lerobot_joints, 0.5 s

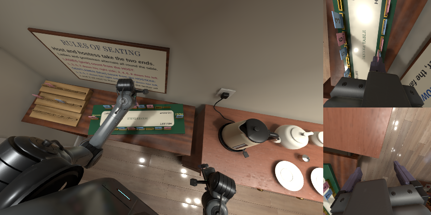R joints -28 14 -17 132 16 -102 49, 252 -204 936, 0 0 -100, -69 -73 0, 94. L joints -5 11 3 111 35 -110 86, 382 352 941, 0 0 -100, 86 51 0, 2. Torso joints 566. Base. Camera 207 31 1673, 31 20 -93, 55 -84 0
{"right_j1.pos": -27.5, "right_j2.pos": 13.5, "right_j3.pos": -17.2, "right_j4.pos": 132.2, "right_j5.pos": 15.7, "right_j6.pos": -102.5, "right_j7.pos": 49.4, "right_grip.pos": 100, "left_j1.pos": -5.2, "left_j2.pos": 10.9, "left_j3.pos": 2.6, "left_j4.pos": 111.1, "left_j5.pos": 34.6, "left_j6.pos": -109.8, "left_j7.pos": 85.8, "left_grip.pos": 2, "t1.pos": 565.5, "forward.pos": 0.0, "left.pos": 0.0, "turn_left.pos": 0.0}

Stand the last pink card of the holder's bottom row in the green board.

{"right_j1.pos": -27.5, "right_j2.pos": 13.5, "right_j3.pos": -17.1, "right_j4.pos": 132.2, "right_j5.pos": 15.7, "right_j6.pos": -102.5, "right_j7.pos": 49.3, "right_grip.pos": 100, "left_j1.pos": 8.2, "left_j2.pos": 8.8, "left_j3.pos": -13.0, "left_j4.pos": 99.4, "left_j5.pos": 34.5, "left_j6.pos": -108.7, "left_j7.pos": 101.0, "left_grip.pos": 0, "t1.pos": 565.5, "forward.pos": 0.0, "left.pos": 0.1, "turn_left.pos": 0.0}
